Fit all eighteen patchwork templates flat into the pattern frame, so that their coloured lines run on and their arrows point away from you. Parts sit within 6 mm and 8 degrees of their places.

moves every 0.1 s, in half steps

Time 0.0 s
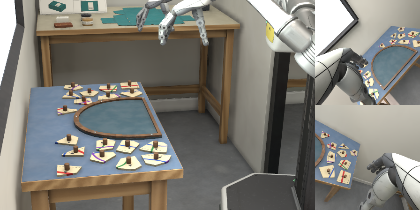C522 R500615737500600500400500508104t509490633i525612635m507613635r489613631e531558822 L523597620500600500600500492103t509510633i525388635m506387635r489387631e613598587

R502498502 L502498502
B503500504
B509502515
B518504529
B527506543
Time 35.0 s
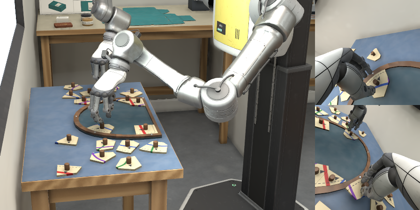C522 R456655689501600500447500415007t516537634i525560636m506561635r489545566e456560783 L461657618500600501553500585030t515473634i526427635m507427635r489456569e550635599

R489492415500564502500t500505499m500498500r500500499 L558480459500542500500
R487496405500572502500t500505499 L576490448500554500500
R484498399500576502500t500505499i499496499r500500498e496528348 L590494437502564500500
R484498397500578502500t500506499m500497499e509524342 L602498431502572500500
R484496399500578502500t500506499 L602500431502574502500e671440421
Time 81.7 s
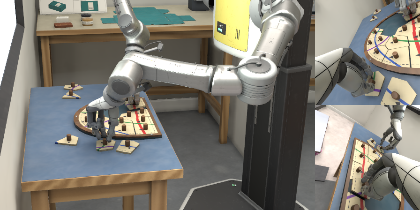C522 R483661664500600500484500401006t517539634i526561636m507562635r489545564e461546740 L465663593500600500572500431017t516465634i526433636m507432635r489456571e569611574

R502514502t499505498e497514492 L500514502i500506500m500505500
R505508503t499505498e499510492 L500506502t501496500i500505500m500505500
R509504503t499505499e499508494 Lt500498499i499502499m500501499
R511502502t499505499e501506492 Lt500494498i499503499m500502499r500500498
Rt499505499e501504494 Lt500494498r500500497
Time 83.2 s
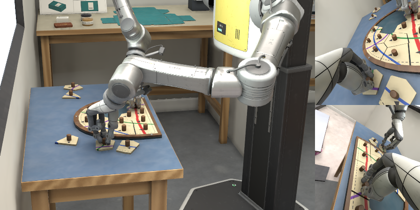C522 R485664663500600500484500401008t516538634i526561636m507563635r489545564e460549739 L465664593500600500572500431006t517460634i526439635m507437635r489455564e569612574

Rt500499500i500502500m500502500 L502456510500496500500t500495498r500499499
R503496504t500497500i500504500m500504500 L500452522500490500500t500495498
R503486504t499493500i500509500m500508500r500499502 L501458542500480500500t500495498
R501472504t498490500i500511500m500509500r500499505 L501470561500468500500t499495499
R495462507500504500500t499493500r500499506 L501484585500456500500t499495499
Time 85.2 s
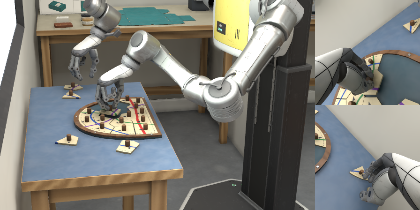C522 R433654709500600499412500453031t515527634i526574635m507573635r489544571e461542783 L464660648500600499597501525006t517460634i526439635m507437635r489454563e551634596

R441514555502532502500 Lt499495498
R455520543502526500500 Lt499496499
R472522527500518500500 Lt499496499
R484520515500510502500 Lt499495499
R495512507 L504498499t499495499
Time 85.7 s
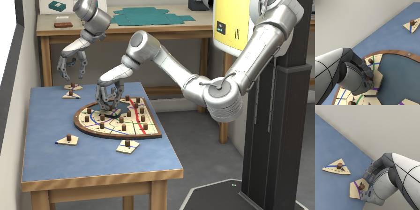C522 R422659719501600500404500472031t515527634i526574635m507573635r489544571e461547787 L464660648500600499597501525006t517461634i526439635m507437635r489454563e551634596

Lt499495498
Lt499495498
Lt499495498
Lt499495499
Lt499496499
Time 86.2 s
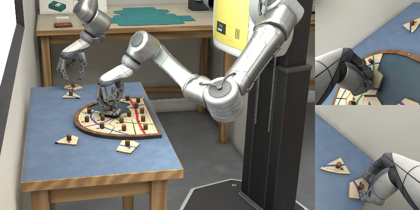C522 R421660719500600500404500472031t515527634i526574635m507573635r489544571e460547786 L464660648500600499597501525006t517460634i526439635m507437635r489454564e552634596

R502498498 L502498498t499495499
R503498495 Lt499495498
Lt499495498
Lt499495498
Lt499496499
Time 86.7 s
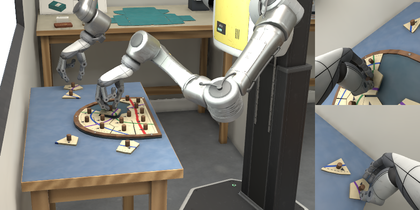C522 R421660719500600500404500472031t515527634i526574635m507573635r489544571e460547786 L464660648500600499597501525006t517460634i526439635m507437635r489454564e552634596

Lt498496499
R502504500t501503500i500496500m500496500 L504500499502500500500t498496499
R500514500t501505500i500495500m500495500 L504500499502498500500t499495499
R500520500i499495500m500495500 L504504499502498500500t498495499
R502522500t501504500i499494500m500495500 L502510500t498495499
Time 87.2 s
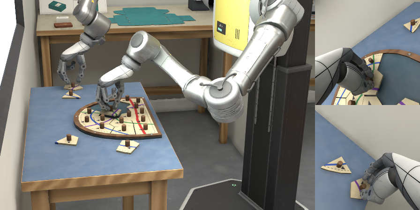C522 R421662719500600500404500472023t515531634i526570636m507569635r489544571e459549785 L464661648500600500597500526006t517461634i526439635m507437635r489454563e552634596

R504516499t501503500i500495500m500495500 L502514500t498495498
R502510502t501503500i500494500m500495500 L502512500t498495498
R502502500t501503500i500495500m500495500 L504506497t498495498
Rt501504501e498500488 L503502495t498496499
L503500495t498496499
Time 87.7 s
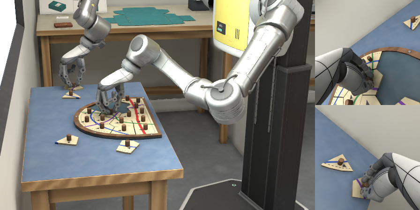C522 R421665719500600500404500472010t516536634i525562636m507562636r489544571e459551784 L464664648500600500597500526006t517461634i526439635m507437635r489454563e553636596

Rt501504500 L501500496t498495499
Rt500503498i500497499m500497499 L502500498t498495499
Rt500505497i499496498m500496498r500500497 Lt498495499
Rt500504498 Lt498495498
Rt500506499i499496499m500496499r500500497 Lt498495498
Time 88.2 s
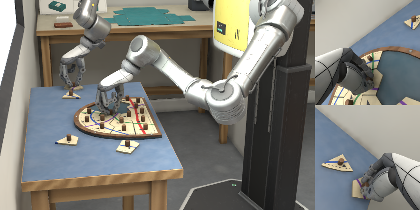C522 R421665719500600500404500472007t516537634i525560635m507560635r489544569e459550784 L464664647500600500597500526006t517461634i526439635m507437635r489454563e553636596

Rt500506499m500497499r500500497 Lt498495498
Rt500507499r500500497 Lt499498500i500501500m500501500
Rt500507498 Lt500500501i500500501m500500501
Rt500506498i500497499r500501498 Li500499500m500499500
Lt500501500
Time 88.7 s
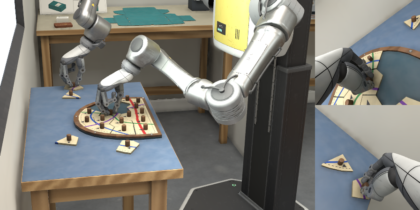C522 R421665719500600500404500472007t516537634i526560635m507560635r489544565e459551784 L464664647500600500597500526008t516462635i526438636m507436635r489454564e553636596

R502490500 Li500499499m500499499
R502476500 Lt500502499i500498500m500498500
R506462497 L502492500t499505499i500494500m500494500
R511454492 L504478499t499508500i500491500m500491500r500501504
R519454480500502500500 L501466496t499509500i500491500m500492500r500501505
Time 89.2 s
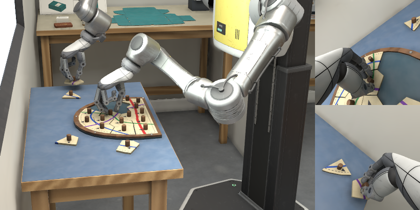C522 R422658718500600500404500472006t516537634i526560635m507560635r489545564e460546785 L464662647500600500597500526022t516468634i526431635m507429635r490455566e553635596

R528462465500504500500 L496458491500496500500m500496500r500501505
R545476445500506500500 L488460476500492500500r500501504
R558486429500508500500e489492427 L477468459500486500500
R568494415502508500500 L466480437500480500500
R575496406502508500500 L455488419500474500500r500500501e488474492
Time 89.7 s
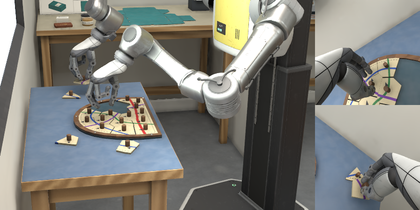C522 R435653701500600500402500478006t516537634i526560635m507560635r489545564e459543773 L458654637501600501593499537029t515472634i526427635m507426635r490456571e550630594

R580498403500510500500 L446494402500468500500e487476494
R582498402500510500500 L440496393498464502500e482476499
R582500402500510500500 L440500391498464502500e476478504
R580498401500510500500 L441504397498464502500e473478509
R577500405500508500500 L449510409498470502500
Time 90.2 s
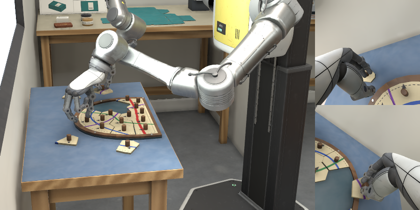C522 R456653676500600500401500487006t516537634i526560635m507560635r489545564e460545744 L443655610501600501577499563029t515472634i526427635m507426635r490456571e545624594

R572504412500508500500 L459516428498476502500
R564512426500506498500 L473520450498482502500
R552520440498506498500 L483522471498488502500
R537524459498504500500 L491516485496494503500
R524524473
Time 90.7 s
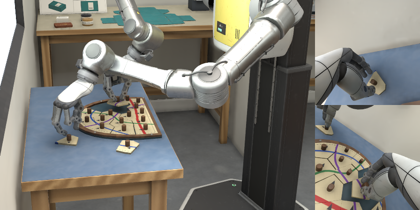C522 R469658660500600500400500492006t516537634i526560635m507560635r489545564e466551723 L438660600500600500569500572029t515472634i526427635m507426635r490456571e542623597

R512518488
R506508497 L503498504500500500500
hold
hold
R500498502500502500500 L500498502
hold
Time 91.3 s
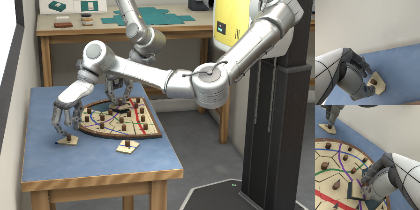C522 R470660659500600500400500493006t516537634i526560635m507560635r489545564e466554720 L438660600500600500569500572029t515472634i526427635m507426635r490456571e542623597

hold
hold
R501498504
R499498506 L501496504
hold
hold
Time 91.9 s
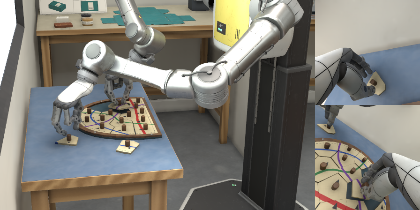C522 R470660659500600500400500493006t516537634i526560635m507560635r489545564e466554720 L437660600500600500569500572029t515472634i526427635m507426635r490456571e541623597

hold
R502500502 L503508504t500499500i500502500m500501500
R502504502500498500500 L503520504498500500500t501496500i500505500m500504500
R502512502 L500524502i500505500
R502516502 L500520502t501496500i500505500m500504500
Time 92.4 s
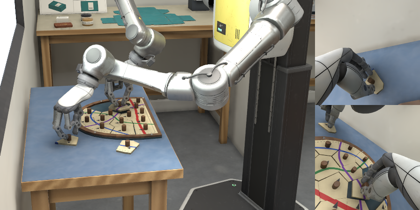C522 R470662659500600500400500492006t516537634i526560635m507560635r489545564e466555720 L437664600500600500569500572022t515469634i526431636m507430635r490456571e542625598

R502514502 L500512502t501497500i500506500m500504500
R504508499 L502506502t500497500i500505500m500504500
R508502497 Lt500497501i499506500m500504501
R511500492500498500500 Lt500497500m500504500
R509500494 L500498502t501496500m500505500
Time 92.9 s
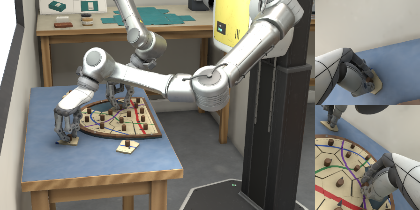C522 R471664658500600500400500492006t516538634i526560635m507560635r489545564e467557718 L438665600500600500569500572011t516465634i525439636m507436635r490456571e542626598

Lm500501500
R502500502 Lt500495499i500503499m500502499r500500499
Lt500495499r500500497
Lt500495499i500504499m500503499
Lr500500497
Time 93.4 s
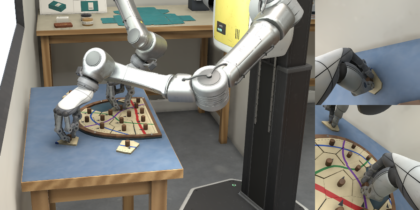C522 R471664658500600500400500492006t516538634i526560635m507560635r489545564e467557717 L437665600500600500569500572007t516462634i526441635m507438635r490456568e542626598

Rt500504499m500497499 Lt500495499m499503499r500500497
Rt500501500i500499500m500499500 Li499503499m499504499r500500497
Rt500499500i500501500m500501500 Lt500494498r500499497
R502498502498500500500
Rt500499500i500501500m500501500
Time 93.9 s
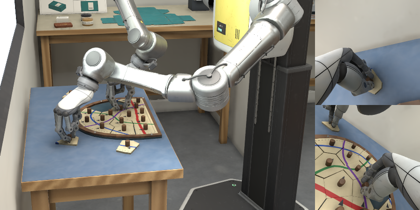C522 R472664658500600500400500491009t516537634i526561636m507562636r489545564e467557718 L437665600500600500569500572006t517462634i526441635m506439635r490455564e542626598

Rt500499500i500501500m500501500
R500496502t499497500i500503500m500503500
R500486502t499493500i500510499m500509499r500499502
R501472504t498490500i499512500m500513499r500499504
R495462507500502500500t499493500m500509500r500499505
